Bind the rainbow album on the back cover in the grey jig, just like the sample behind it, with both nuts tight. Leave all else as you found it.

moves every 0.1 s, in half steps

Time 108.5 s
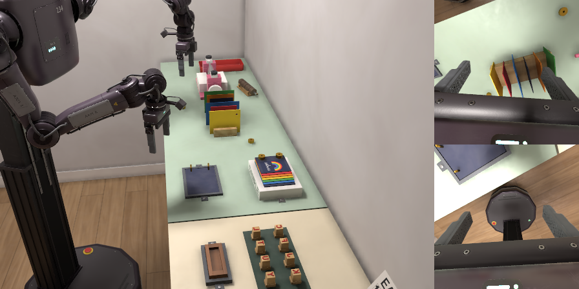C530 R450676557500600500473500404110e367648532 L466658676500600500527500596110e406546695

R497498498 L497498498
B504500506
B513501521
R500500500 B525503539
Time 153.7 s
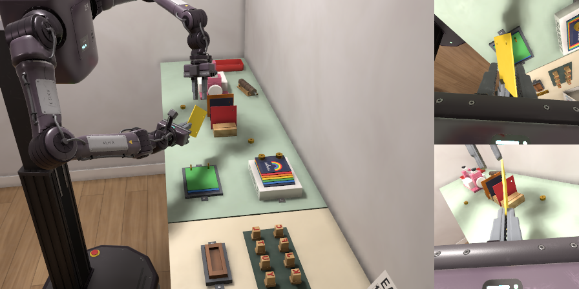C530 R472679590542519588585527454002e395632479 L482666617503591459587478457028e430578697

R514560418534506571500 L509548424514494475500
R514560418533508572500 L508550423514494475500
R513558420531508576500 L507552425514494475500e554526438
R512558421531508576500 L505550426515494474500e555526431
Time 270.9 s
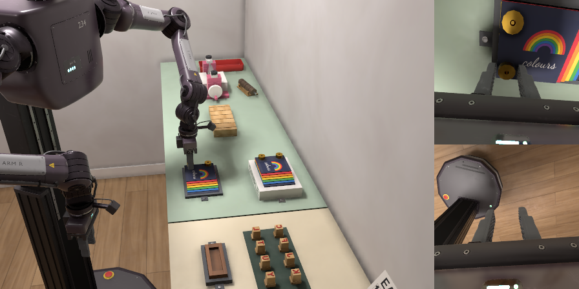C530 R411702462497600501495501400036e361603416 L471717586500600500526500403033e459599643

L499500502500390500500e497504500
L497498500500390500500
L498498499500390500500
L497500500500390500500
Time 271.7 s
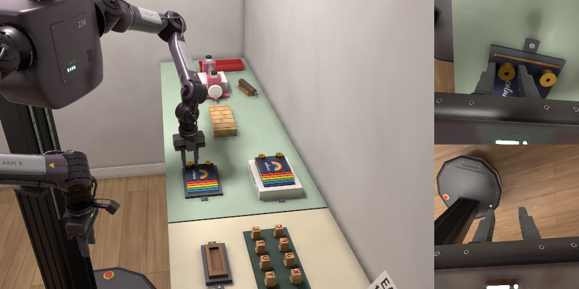C530 R411702462497600501495501400036e361603416 L472717586500600500594500535033e455603645

L498500499500390500500
L498498499500390500500
L499498502500390500500
L499500502500390500500
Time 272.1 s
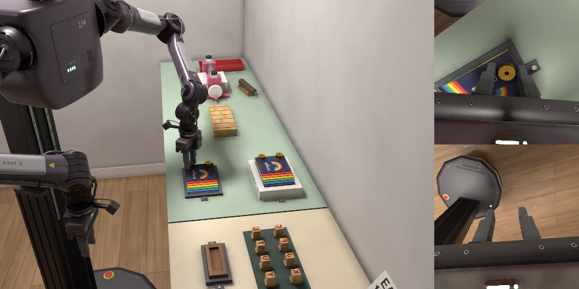C530 R411702462497600501495501400036e361603416 L472717586500600500537500593033e453604645

L497500500500390500500
L497498500498392499500
L499498502498394499500e496502502
L499500502500428500500
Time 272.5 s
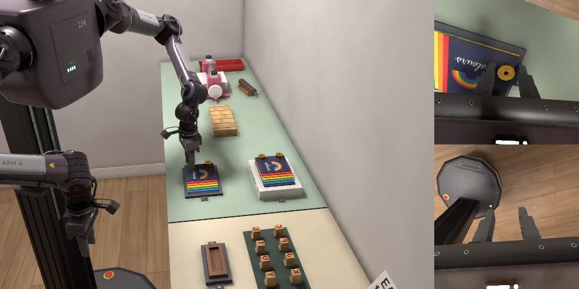C530 R411702462497600501495501400036e361603416 L471717586500600500457500590033e451606646

L498500499500472500500
hold
L497498500500500500500
hold
L499498502500500500467
hold
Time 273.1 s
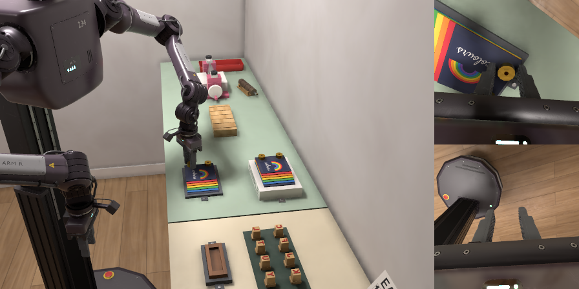C530 R411702462497600501495501400036e361603416 L472717586500600500446500584033e451606646

L499500502
hold
hold
hold
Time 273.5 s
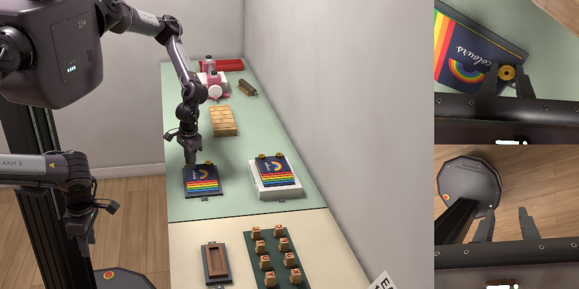C530 R411702462497600501495501400036e361603416 L472717586500600500446500584025e451606646

L497498500500504500500
L497498500500538500500
L497500500500582500500
L497498500500604500500
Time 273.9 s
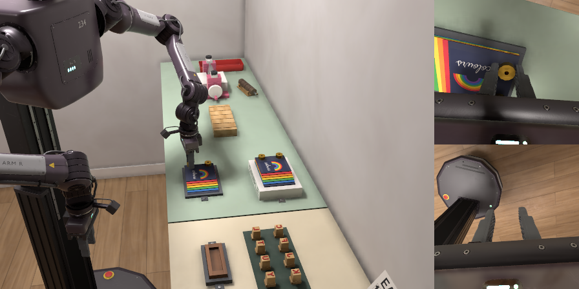C530 R411702462497600501495501400036e361603416 L472717586500600500483500599025e452606646

L497498500500608500500
L497498500500610500500
L497498500500610500500e513490492
L497498500500610500500
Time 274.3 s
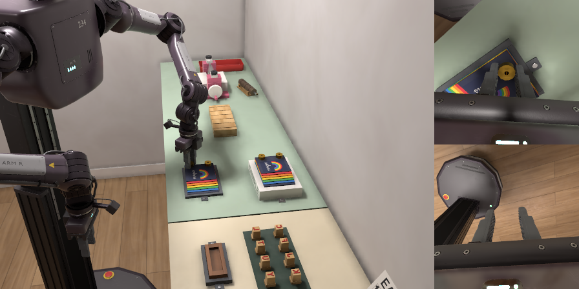C530 R411702462497600501495501400036e361603416 L472717586500600500562500579025e454604645

L497498500500610500500
L497498500500610500500
L497498500500610500500
L497498500500610500500e513492492
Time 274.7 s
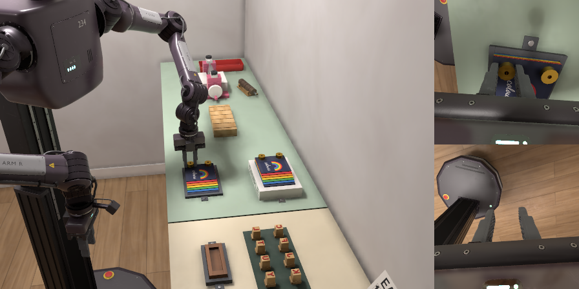C530 R411702462497600501495501400036e361603416 L472717586500600500600500507025e455603644

L497498500500610500500
L497498500500610500500
L497498500500610500500
L497498500500610500500e513490492
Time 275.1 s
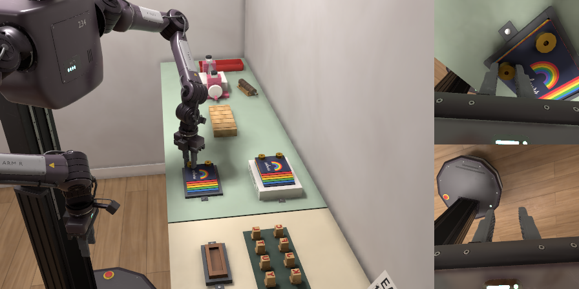C530 R411702462497600501495501400036e361603416 L472717586500600500572500431025e457601643

L497498500500610500500
L497498500500610500500
L497498500500610500500
L497498500500610500500e513488492
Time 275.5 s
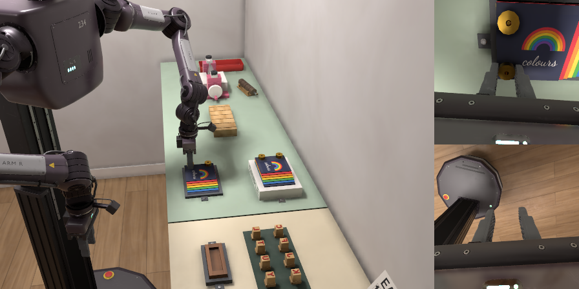C530 R411702462497600501495501400036e361603416 L472717586500600500497500400025e459599642

L497498500500610500500
L497498500500610500500
L497498500500610500500
L497498500500608500500
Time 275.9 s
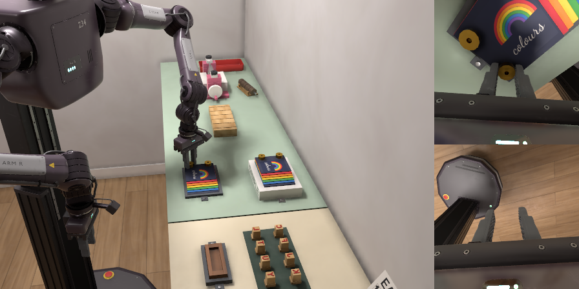C530 R411702462497600501495501400036e361603416 L472717586500600500424500435025e462597640

L497498500500610500500e515488486
L497498500500610500500
L497498500500610500500
L497498500500610500500
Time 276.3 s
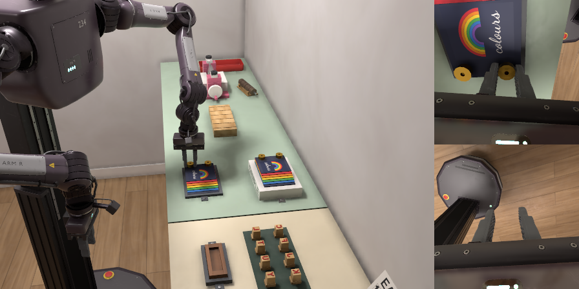C530 R411702462497600501495501400036e361603416 L472718586500600500401500512025e464594638

L497498500500610500500e515486486
L497498500500598500500
L497498500500582500500
L497498500500572500500e519482482
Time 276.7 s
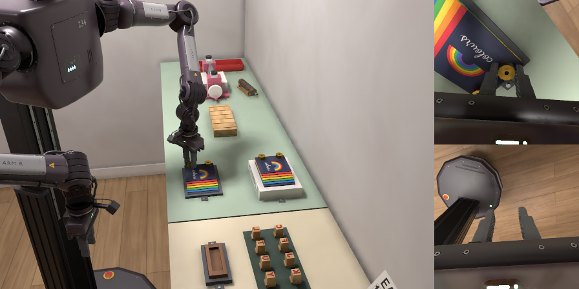C530 R411702462497600501495501400036e361603416 L472718586500600500432500573025e467592636

L497498500500548500500e522478477
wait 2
L497498500500500500500
L497498500500500500510
L497498500500500500508
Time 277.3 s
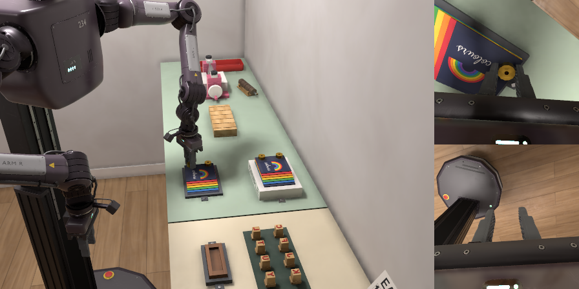C530 R411702462497600501495501400036e361603416 L472718586500600500443500582025e469589633

hold
hold
L499498502500498500500
L499500502500462500500
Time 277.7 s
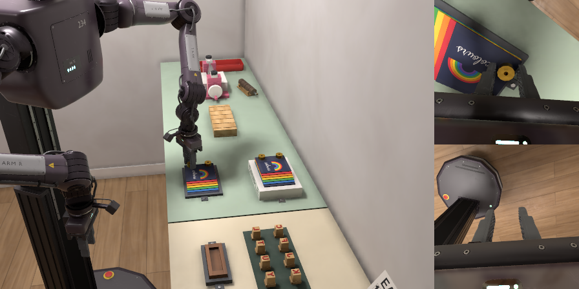C530 R411702462497600501495501400036e361603416 L471717586500600500443500582033e469589633

L500500500500418500500e480520523
L499500502500396500500
L498498503500392500500
L499498502500390500500
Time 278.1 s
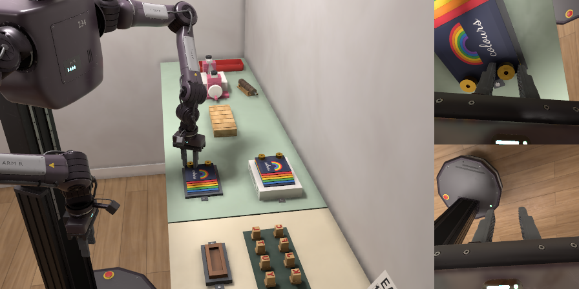C530 R411702462497600501495501400036e361603416 L471717586500600500403500525033e465593638

L498500499500390500500
L497500500500390500500
L498498499500390497500
L497498500501390498500e494508505
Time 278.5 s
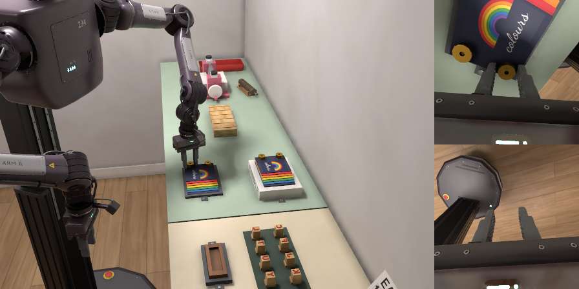C530 R411702462497600501495501400036e361603416 L472717586500600500417500445033e462596640

L497500500500390500500
L498500499500390500500
L497498500500390500500
L499498502498390499500
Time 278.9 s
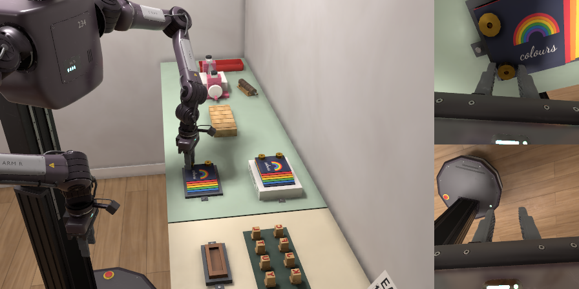C530 R411702462497600501495501400036e361603416 L471717586500600500485500401033e460598642

L499500502498390499500e495504504
L497500500500390500500
L500498497500390500500
L498498499500390500500
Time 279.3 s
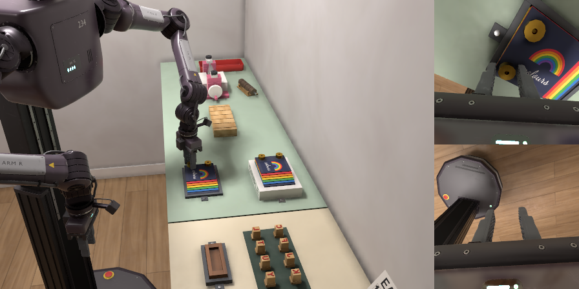C530 R411702462497600501495501400036e361603416 L471718586500600500563500422033e458600643

L499498502500392500500
L499500502500392500500
L499500502500390500500
L497500500500390500500e496506502
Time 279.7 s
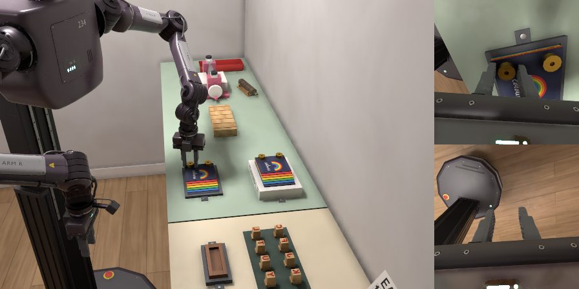C530 R411702462497600501495501400036e361603416 L472718586500600500600500494033e456602644

L497498500500390500500
L500498500500390500500
L499500502500390500500
L497500500500390500500
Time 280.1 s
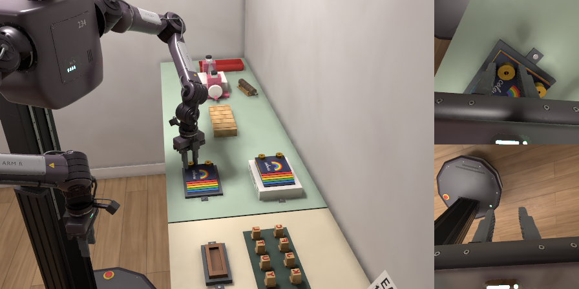C530 R411702462497600501495501400036e361603416 L472718586500600500571500570033e454604645

L497498500500390500500e494508501
L499498502498390499500
L500498500498390499500
L497500500500390500500
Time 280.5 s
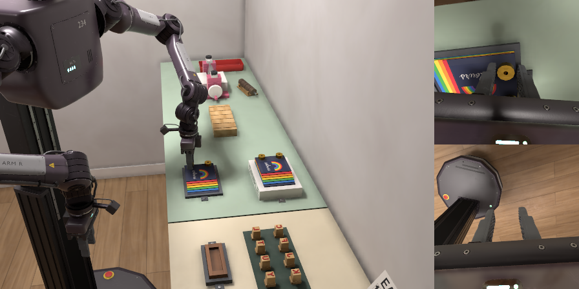C530 R411702462497600501495501400036e361603416 L472717586500600500496500600033e452606646

L497500500500394500500e497508498
L497500500500428500500
L500498500500472500500
hold
